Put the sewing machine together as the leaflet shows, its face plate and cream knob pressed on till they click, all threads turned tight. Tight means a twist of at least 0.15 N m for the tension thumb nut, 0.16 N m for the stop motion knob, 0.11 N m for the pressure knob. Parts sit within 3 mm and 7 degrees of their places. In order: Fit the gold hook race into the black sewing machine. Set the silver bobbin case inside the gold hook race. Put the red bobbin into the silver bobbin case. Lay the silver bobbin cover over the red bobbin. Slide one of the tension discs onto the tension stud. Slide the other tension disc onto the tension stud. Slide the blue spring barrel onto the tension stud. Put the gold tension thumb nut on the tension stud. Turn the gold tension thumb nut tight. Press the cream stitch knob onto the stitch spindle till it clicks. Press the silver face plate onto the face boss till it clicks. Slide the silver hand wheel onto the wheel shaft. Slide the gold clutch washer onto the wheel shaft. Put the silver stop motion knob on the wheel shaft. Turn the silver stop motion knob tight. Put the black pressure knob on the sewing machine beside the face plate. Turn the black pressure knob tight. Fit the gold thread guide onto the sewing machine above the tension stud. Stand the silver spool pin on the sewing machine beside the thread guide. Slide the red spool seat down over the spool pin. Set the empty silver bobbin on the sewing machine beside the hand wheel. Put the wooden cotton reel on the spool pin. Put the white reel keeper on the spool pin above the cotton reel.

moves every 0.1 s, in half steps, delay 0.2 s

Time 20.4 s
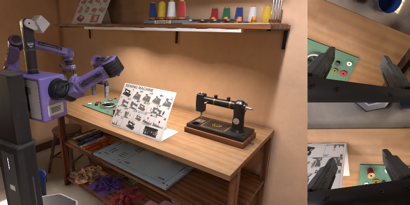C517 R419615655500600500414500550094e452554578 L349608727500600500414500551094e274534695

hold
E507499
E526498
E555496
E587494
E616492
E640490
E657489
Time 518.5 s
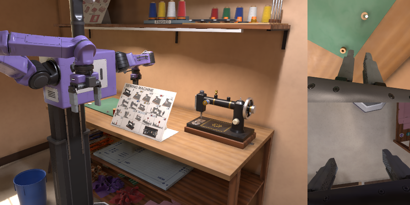C517 R440579479500600500564500577094e358519459 L462631758499600499528501596022e491559678

L446514524501484498500
hold
hold
hold
L500500500
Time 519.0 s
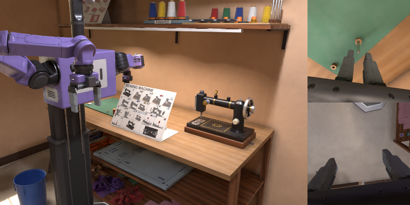C517 R440579479500600500564500577094e358519459 L453634762500600500519500598022e478563683

hold
hold
L500500500
hold
hold
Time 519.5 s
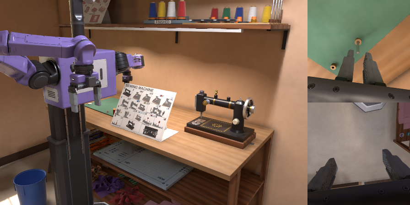C517 R440579479500600500564500577094e358519459 L453634762500600500519500598022e478563683

L500514500
L501530498
L502552497
L502568497500498500500
L502564497
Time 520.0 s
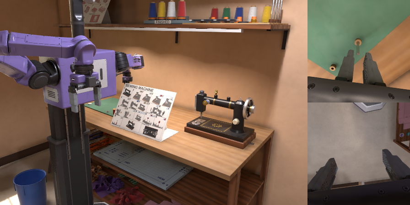C517 R440579479500600500564500577094e358519459 L453637761500600500519500598022e477564683

L500550497
L501528498
L498514499
hold
hold
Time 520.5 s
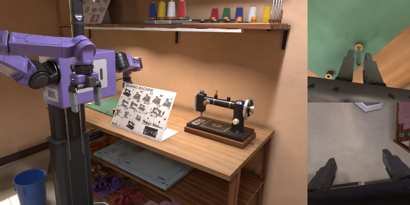C517 R440579479500600500564500577094e358519459 L453646761500600500518500598022e475567684

hold
hold
hold
hold
hold
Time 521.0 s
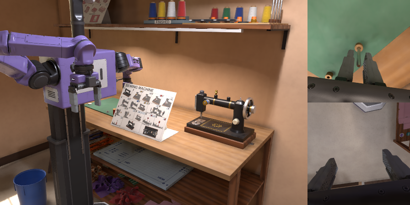C517 R440579479500600500564500577094e358519459 L453647761500600500518500598022e474568684

hold
hold
L500506500
L500512500
L500524500
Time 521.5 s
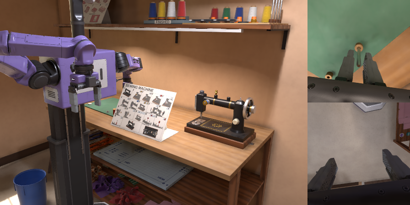C517 R440579479500600500564500577094e358519459 L453647761500600500518500598022e474568684

L502532501
L500532500
L500528500503502500500
hold
hold
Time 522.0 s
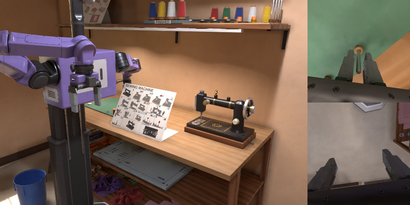C517 R440579479500600500564500577094e358519459 L453652761500600500518500598022e472570684

L500502500500500500500
L500500500500500500478
hold
L500500500
hold
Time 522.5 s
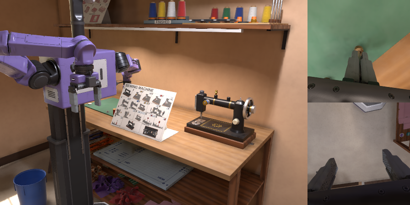C517 R440579479500600500564500577094e358519459 L453653761500600501519499598007e472570684

hold
hold
hold
hold
hold
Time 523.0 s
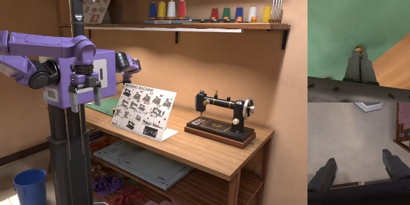C517 R440579479500600500564500577094e358519459 L454653761500600501519499598007e472570684

hold
hold
hold
hold
hold
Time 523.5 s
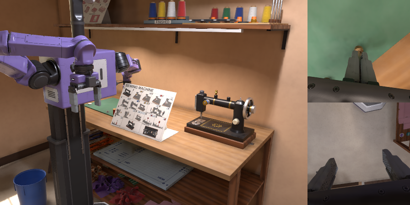C517 R440579479500600500564500577094e358519459 L454653761500600501519499598007e472570684

L500492500
L500482500
L501462498e524488498
L508442496500502500500
L527424485500512500500
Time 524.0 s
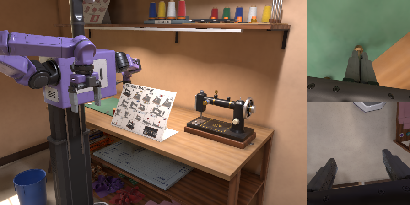C517 R440579479500600500564500577094e358519459 L454651761500600501519499598007e473569684

L553410470500524500500
L585406449499540502500
L610408428499550502500
L627412411499558502500
L634414398497560500500
